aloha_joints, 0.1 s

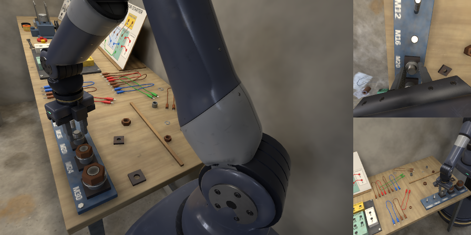R joints -16 44 90 0 46 0, 499 123 61, 1 0 -100, 27 -96 0, 35. Torso joints 550. Base. Camera 14 225 483, 55 -59 -59, -65 -75 15
[-0.271, 0.764, 1.569, 0.002, 0.797, 0.002, 0.31, 0.550, 0.000, 0.000, 0.000]

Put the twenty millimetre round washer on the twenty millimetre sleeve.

[-0.273, 0.764, 1.570, 0.001, 0.796, 0.004, 0.41, 0.550, 0.000, 0.000, 0.000]
